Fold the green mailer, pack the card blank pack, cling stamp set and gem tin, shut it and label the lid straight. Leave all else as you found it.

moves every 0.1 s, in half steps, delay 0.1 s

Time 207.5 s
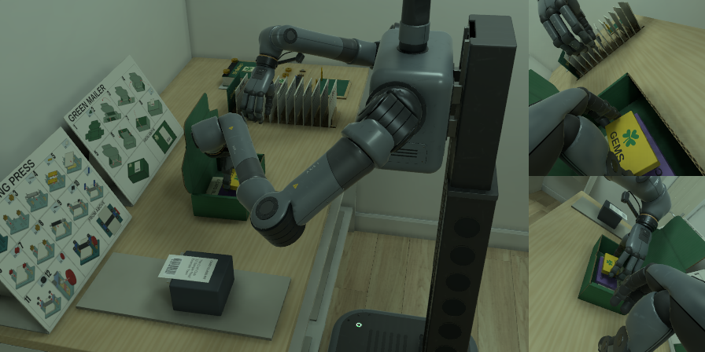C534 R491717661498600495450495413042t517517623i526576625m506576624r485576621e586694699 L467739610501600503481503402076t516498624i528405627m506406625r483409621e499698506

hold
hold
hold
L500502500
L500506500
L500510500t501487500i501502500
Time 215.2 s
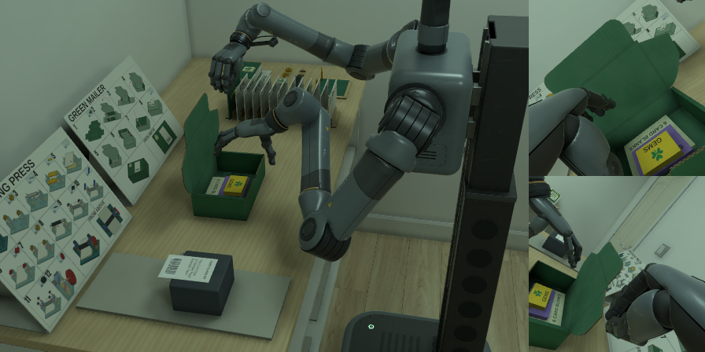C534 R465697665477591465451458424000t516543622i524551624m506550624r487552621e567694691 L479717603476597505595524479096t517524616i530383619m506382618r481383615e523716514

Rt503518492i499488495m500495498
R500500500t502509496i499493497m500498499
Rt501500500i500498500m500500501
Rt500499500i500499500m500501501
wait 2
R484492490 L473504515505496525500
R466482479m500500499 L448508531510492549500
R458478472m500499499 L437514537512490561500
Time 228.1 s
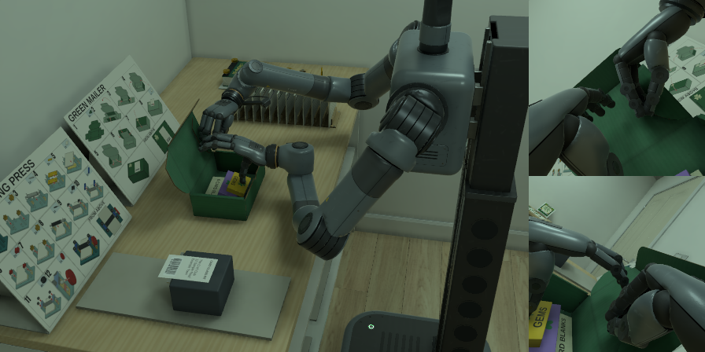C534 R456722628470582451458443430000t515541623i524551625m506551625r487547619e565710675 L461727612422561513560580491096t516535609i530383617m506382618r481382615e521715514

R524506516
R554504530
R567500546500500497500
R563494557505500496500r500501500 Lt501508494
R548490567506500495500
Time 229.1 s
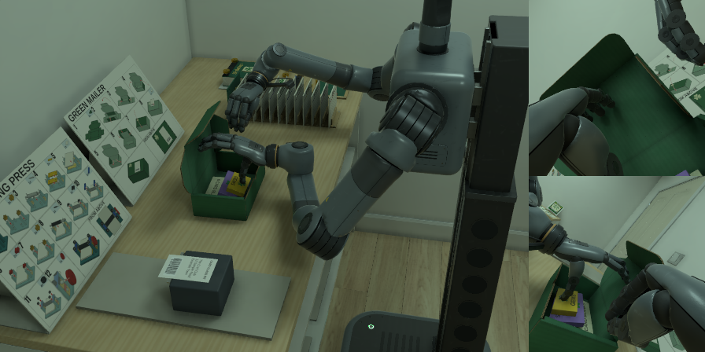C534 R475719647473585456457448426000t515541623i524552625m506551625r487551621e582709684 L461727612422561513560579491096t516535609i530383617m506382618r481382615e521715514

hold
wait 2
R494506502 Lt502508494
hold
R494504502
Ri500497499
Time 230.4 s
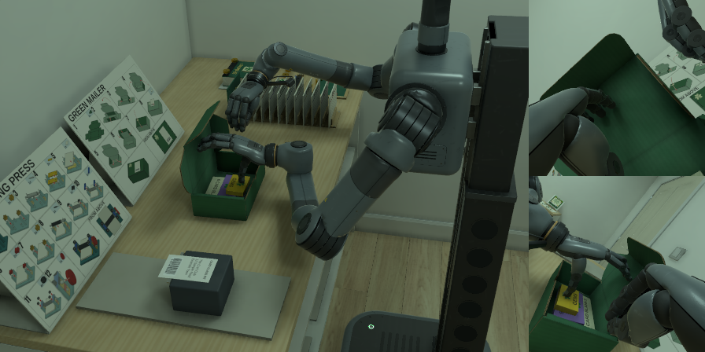C534 R476720649475588460452453426000t515541623i524552625m506551625r487551621e583707686 L460726612421561513560580491096t517532612i530385618m506386621r481386617e521715514

R523488512515510490500 L532456463494502471500t500496501i499505503m500505503r500505503e504494468
R520490512515510490500 L543462448493504457500t500495502i499506504m500505503r501505503e509494458
R520490512514508488500 L551472439489510449500t500495502i499507503m500505501r501505501
R519490513514508488500 L555482435487514443500t500495502i499506502m500506500r501506501
R519490513515510490500 L560486434485518442500t500495503i499505502r500505500
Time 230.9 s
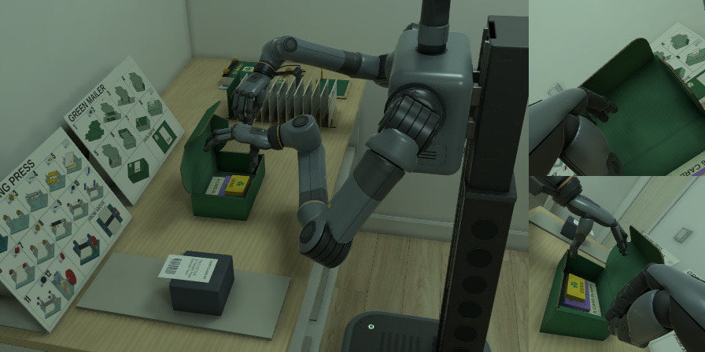C534 R482717653482595476441470425000t515541623i524552625m506551625r487551621e589700693 L471717600449585510583553482096t517520618i529396624m506394625r482394621e524713502

R519492507515512490500 L555488435486522446500i500503500m500505500r500505500
R515496477512524490500 L526494434488534463500t499496502i500503499m500506500r500505500
R507500442506540492500 L495500434492548484500t499494502m500506500r500505500
R501500423505548493500 L480502433495556494500i500504500m500506500r500505500e537430385
R501498421503548495500 L478502433496558495500i499506500m500506500r500505500e536416394
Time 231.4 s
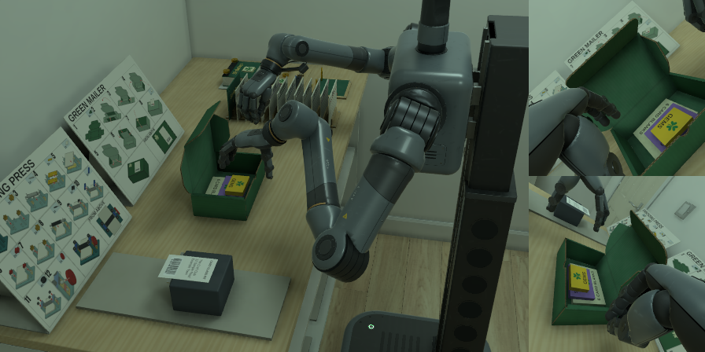C534 R486716648487599489422483439000t515541623i524552625m506551625r487551621e591698694 L479715582482598509584520449093t517513622i528403624m506403624r483403621e531704480

R500498425503548497500 L479500434496558495500t500495502m500506500r500505500e532410411
R495502431503548500500 L477502438496558495500t500490502i500505500m500505500r500505500e525410430
R490504435501550504500 L471502441499556496500i500505500m500505500r500505500e515416449
R486506439499550508500 L459502445506554498500i499505500m500505500r500505500e503438472
R484508438499548508500 L435502460518548503500t500497499i500505500m500505500r500505500
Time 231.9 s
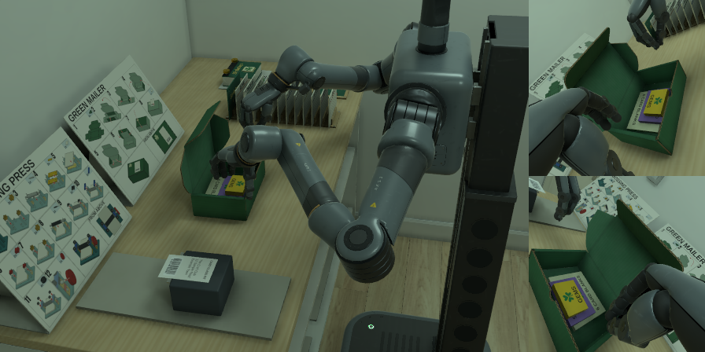C534 R484716629485599497403485479000t515541623i524552625m506551625r487551621e581709684 L472715565492599513547516413074t517502624i527412625m506412624r484411621e536682464

R483506439501548510500 L411500475528540508500t500497499i500505500m500505500r500505500
R483506442501548510500 L401502484533536509500t500496500i500505500m500505500r500505500
R485506445499546508500 L406502487533536509500t500494500i500505500m500505500r500505500
R490504464499528506500 L444502495522524508500t500494500i500505500m500505500r500505500
Lt500495500i500505500m500505500r500505500
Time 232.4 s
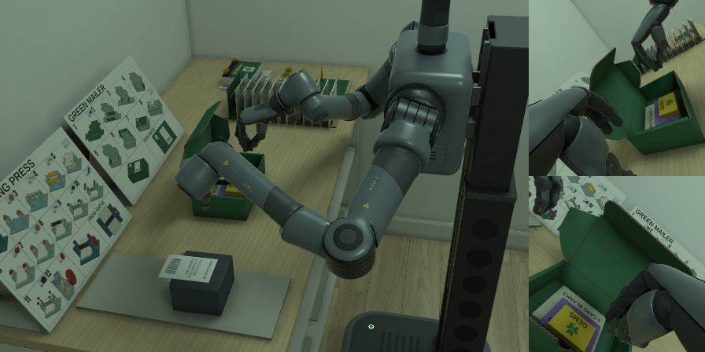C534 R480718613478597505405477520000t515541623i524552625m506551625r487551621e567717667 L449715560495591541513541410060t517496624i527419625m506420624r484418621e527691474

Lt500494500i500505500m500505500r500505500
R504498505500500500500 Lt500494500i500505500m500505500r500505500
Lt500495500i500505500m500505500r500505500
Lt500495500i500505500m500505500r500505500
Lt500495500i500505500m500505500r500505500
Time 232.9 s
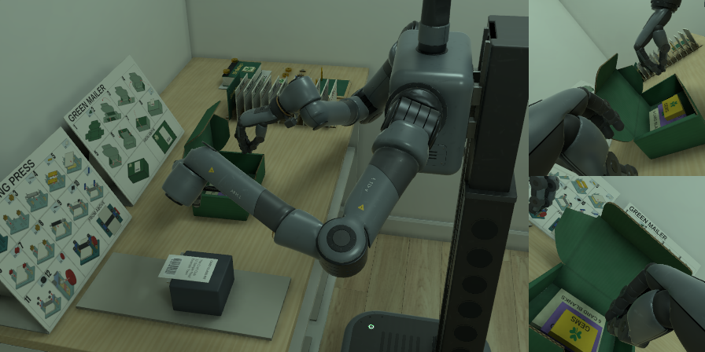C534 R480718613477597506405477522000t515541623i524552625m506551625r487551621e567717667 L449715561494591542511542410044t517488623i526427625m506428624r485426621e527692474

Lt500495500i500505500m500505500r500505500
R503498500 Lt500495500i500505500m500505500r500505500
R504496499 L501500502t500495500i500505500m500505500r500505500
L501500502t500495500i500505500m500505500r500505500
Lt500495500i500505500m500505500r500505500
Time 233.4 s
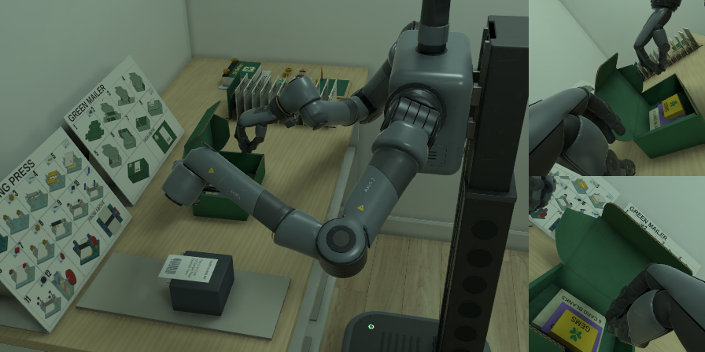C534 R480717613477597505405477522000t515541623i524552625m506551625r487551621e567717667 L449715561494591542511542410029t517480624i525435625m506435624r486434621e527692474

Lt500495500i500505500m500505500r500505500
Lt500495500i499505500m500505500r500505500
Lt500495500i499505500m500505500r500505500
Ri500498500 Lt500494500i499506500m500505500r500505500
Rt500494502i501510503m500503501r500501500 Lt500495500i499506500m500505500r500505500
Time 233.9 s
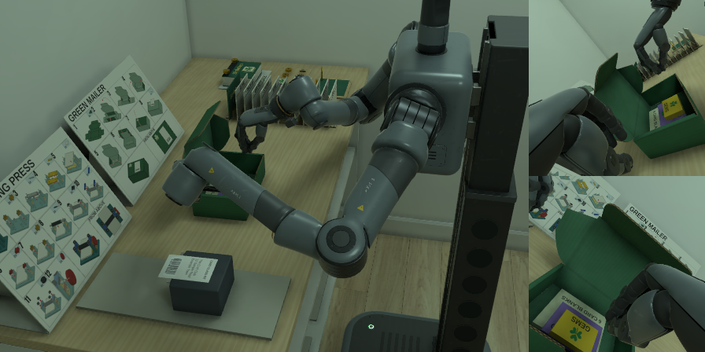C534 R480717613477597505405477522000t515541623i524552625m506551625r487551621e567717667 L449715561494591542511542410015t517474624i525442625m506442625r486441621e527692474

Rt497472503i503536502m500524503r499510502 Lt500495500i499505500m500505500r500505500
Rt496446497i506562492m500554497r496542502 Lt500495500r500505500
Rt501439487i507564480m500568484r494561493 Lt500495500
Rt504451482i505543480m500554479r494560483 Lt500494500
Rt504471484 Lt500494500
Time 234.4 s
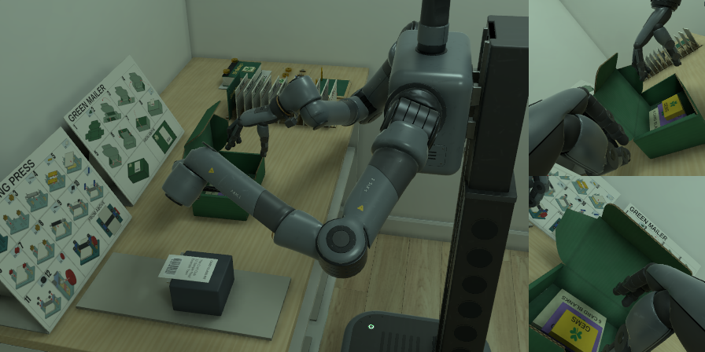C534 R480717613477597505405477522096t514483620i530617618m506613619r482602620e567717667 L449715561494591542511542410000t517465624i524448625m506449625r487449621e527692474

Lt500494500
Ri500504496r499508494 Lt500499500i500501500
Lt500496499i500503499m500501500
Lt500493497i500505498m500502499
Rt500499499 Lt501488495i499508496m500503498
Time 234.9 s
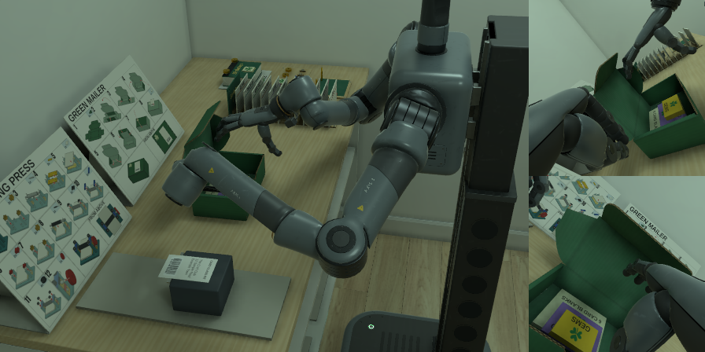C534 R480717613477597505405477522096t517464607i532630606m506631607r480630605e567717667 L449715561494591542511542410000t517461624i524449625m506449625r487449621e527692474

Lt501494498i500504498m500501499
R489502499502502509500t500505503i499495504m500496504r500496504 L494500502502500499500t501498499i500502499
R461504496508504532500t500508508i499490509m500490509r501490508 L478500508506502501500
R438508494512508552500t500511509i499489510m500488510r501488509 L463500512511502501500
R431514492514508561500t500506506i500498501m500498501r501494505 L458502515511502501500
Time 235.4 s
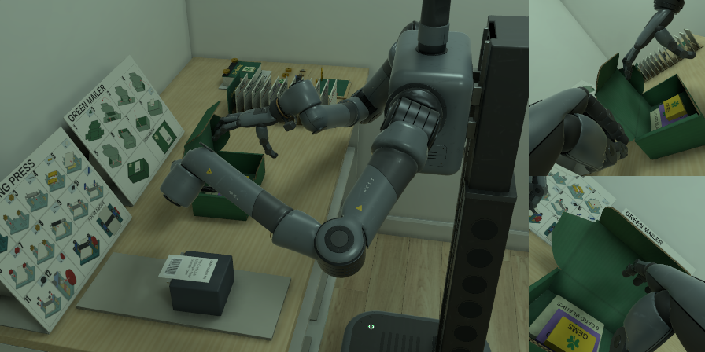C534 R474717613463592510411462523096t517470612i531624612m506625614r480624610e567717667 L446715562495589545510545411000t517460623i524448625m506450624r487449621e524693477

R441520492513506557500t500513507i500493503m500496501r500496503e498498501 L456502516511502501500
R462524495512502545500t500499500i500497502m500497502e499496506 L458500515513502503500
R477530501510500536500t500502499i499495504m500494504r500497502e504498507 L458500515513502503500
R484532503510500534500t500497498i500499501m500498502r500500501 L459500516511500501500
R487530503507500528500 L466500515508500501500
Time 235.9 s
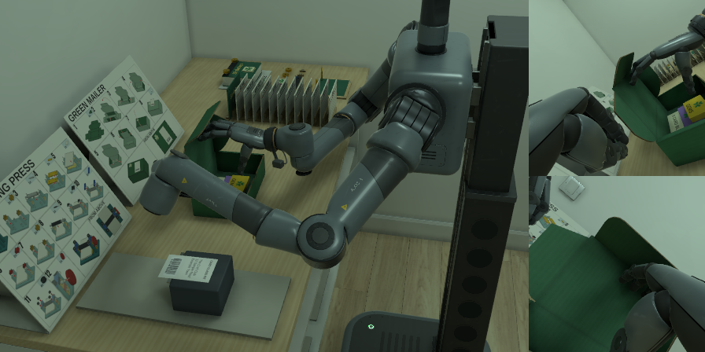C534 R462722612431569521434427520096t517477617i530617617m506618618r481617615e567717667 L436715566495584554508554416000t517460623i524449625m506450624r487449621e518696486

R493516501t500498499m500501500 L482500507
R497504500501498504500 L494498499501500502500
hold
hold
R500502500
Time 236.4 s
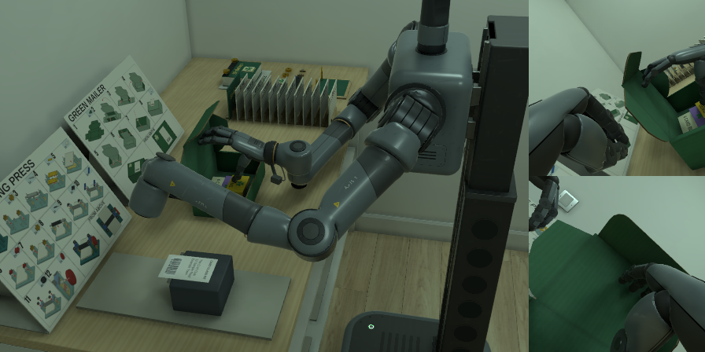C534 R460725612422558523444419516096t517476616i530617617m506618618r481618615e567717668 L431715568495582557508557419000t517460623i524449625m506450624r487449621e515696490

R500506500
R500510500
R500512500
R500512500
R500500500
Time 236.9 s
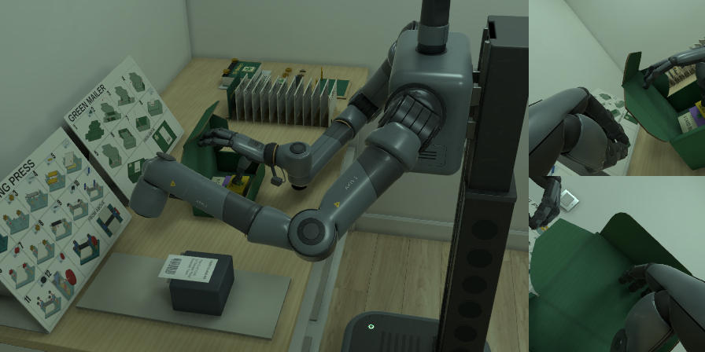C534 R460727612422558523444419516096t517476616i530617617m506618618r481618615e568717667 L431715568495582557508557418000t517460623i524449625m506450624r487449621e515696490

hold
hold
hold
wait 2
L498502504
R498506501 L496510524
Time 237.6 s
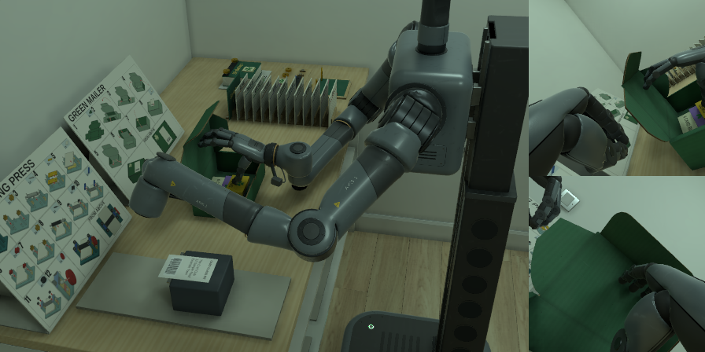C534 R460727612422558523444419516096t517476616i530617617m506618618r481618615e568717667 L431715568495582557508557418000t517460623i524449625m506450624r487449621e515696490

R500510503 L496520545
R501516502 L495524556
R498520501 L498526554
Rt501497499 L523516533
Rt501495498 L550506510
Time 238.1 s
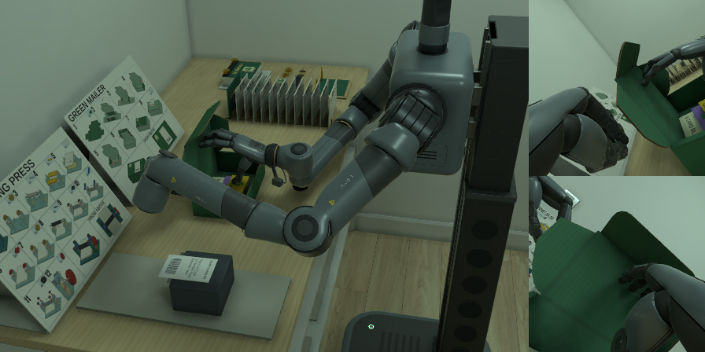C534 R460728612422559523444419517096t516480618i530617617m506618618r481618615e568717667 L431720580495582557508557418000t517460623i524449625m506450624r487449621e513699496

R495516504t501493497 L564502496
L564502496e545510454
Rt501491496 L563506507e540506461
Rt501490495 L564508520
L561510530
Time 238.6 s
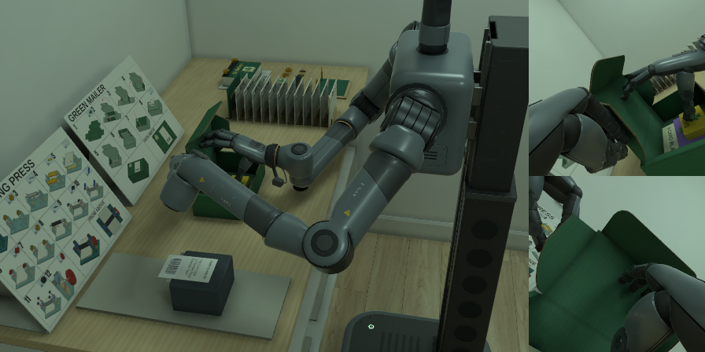C534 R461727612422559523444419517096t516480619i530617617m506617618r481618615e568717667 L448720580494582557508557418000t517460623i524449624m506450624r487449621e525702485

Rt502489494m500501500 L556510536
Rt502487493 L540506545
Rt502486492m500501500 L521502550
Rt502485490 L496498548
Rt502483489 L476498540r500499500
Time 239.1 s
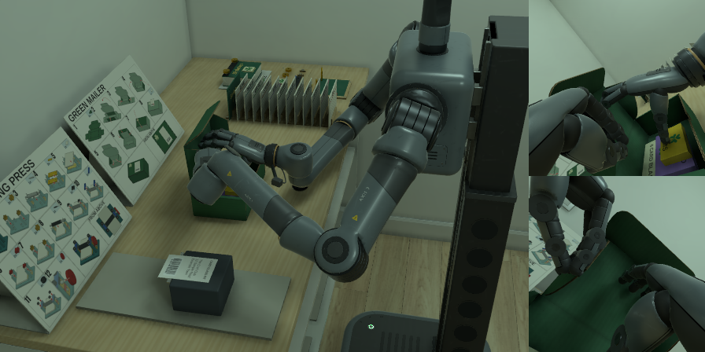C534 R460727612422559523444419517096t517480619i530617617m506618618r481618615e568717667 L459722589494582557508557418000t517460623i524449624m506450624r487450621e527704484

Rt501482488 L467500533
Rt500481488 L463502528
Rt500481487 L462506524
Rt500480486 L461510519
Rt500481485 L473508512
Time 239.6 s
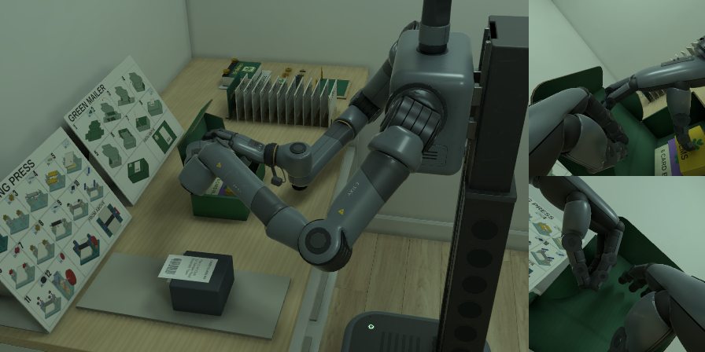C534 R460727612422559523444419517096t517473614i530617617m506618618r481618615e568717667 L452722598495582557508557418000t517460623i524449624m506450624r487451620e520705493

Rt500482485 L488506505
hold
Rt500486489
Rt500487490
hold
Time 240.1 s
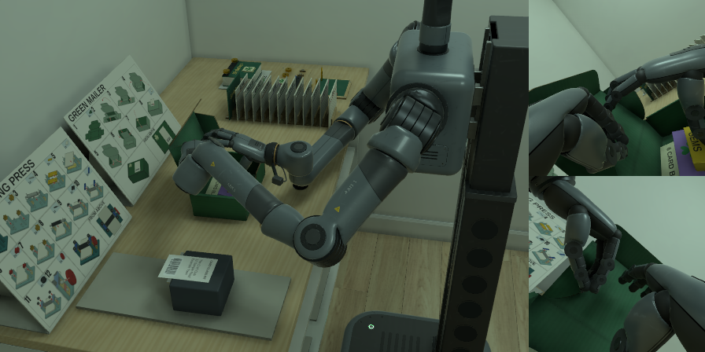C534 R460727612423560522443420517096t516465609i530617617m506618618r481618615e568717667 L450722599494582557507557419000t517460623i524449624m506450624r487452619e518704495

hold
hold
Rt499487490
hold
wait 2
Rt501502502i499496503m500494504r501492504 L521504475
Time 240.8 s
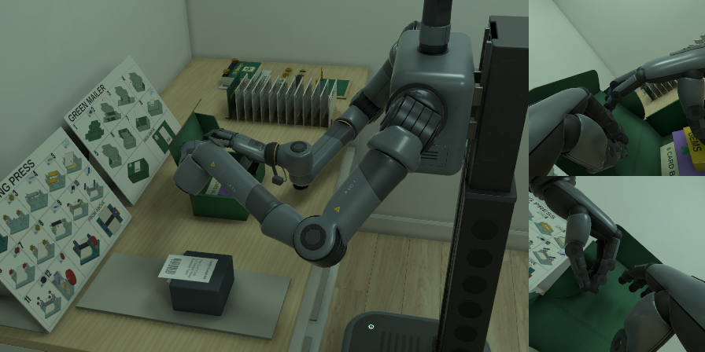C534 R461727612423560522442420517096t516466609i530617617m506618618r481618615e568717667 L450722599494582557507557419000t517460623i524449624m506450624r487452619e518705495

Rt501512508i499490506m500488506r501487506 L544502447e544496440
Rt501515509i499489506m500487505r501487505 L548498429499500498500
Rt500511506i499488505m500487503r501489502 L534494425496500498500
Rt501508504i499489503m500489501r501490501 L514490420490500498500
R491512508t500506502m500488500r501488500 L496486423487502497500
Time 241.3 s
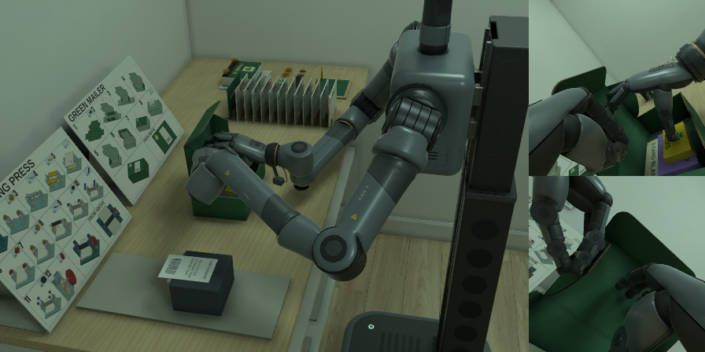C534 R461728612424561522442421517096t517481619i529605623m506604624r482603621e568718667 L458721586494583556508556418000t517460623i524449624m506450624r487449621e528703483

R494494505503502503500t500504502i499491500m500488500r501487500 L470480455490506498500
R498472504501504502500t500507503i499488500m500488500r501488500 L443476491490508498500
R508456506498504494500t500509502i499489500m500488500r501488500 L431472511492510499500
R523456512494504484500t500509502i499488500m500488500r501488500 L429470515492510499500
R546460511491502471500t500508500i499488500m500488500r501488500e518502509 L433470514492510499500
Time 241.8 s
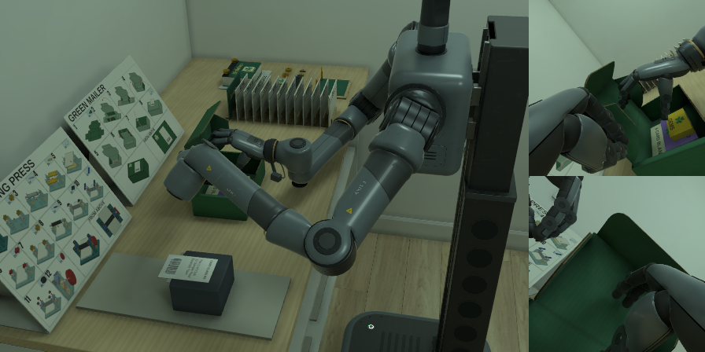C534 R461723613425562524441421519078t517492623i527588625m506585625r484584621e568718667 L448716576498587549504549413000t517460623i524449624m506450624r487449621e521697483

R564466501488500461500t500510500i499489500m500488500r501488500e517506502 L432470512493508501500
R576480478487500453500t500511500i499488500m500488500r501489500e510516478 L431472514493508501500
R579492455486500452500t500512500i499488500m500495500r500495500e500522453 L436474517493508501500
R576504444489500462500t500512500i499494500m500495500r500496500e499522449 L466484534496508501500
R572516443495500478500t500512500i500496500e507520458 L498494551498506501500
